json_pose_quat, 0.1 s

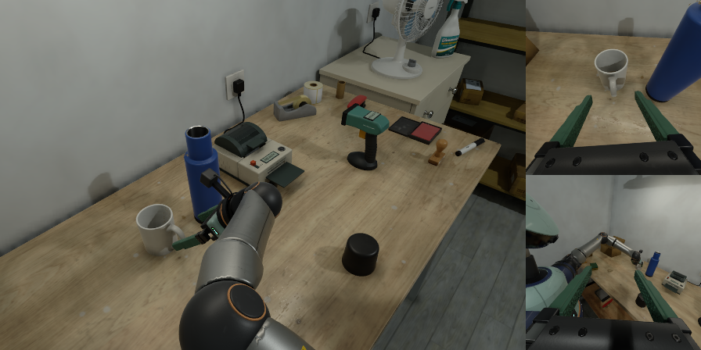R 282 -88 420, 1 98 -18, 100 0 4, 80. L 557 549 99, 38 64 -67, 86 -51 0, 80. Camera 25 432 672, 78 -5 -63, -7 -100 0
{"right": {"position": [0.282, -0.088, 0.420], "rotation": [0.444, -0.535, -0.550, -0.463], "gripper": 0.080}, "left": {"position": [0.557, 0.549, 0.099], "rotation": [0.199, -0.794, -0.454, -0.352], "gripper": 0.080}}

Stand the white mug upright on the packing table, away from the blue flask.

{"left": {"position": [0.549, 0.537, 0.142], "rotation": [0.200, -0.794, -0.455, -0.350]}}
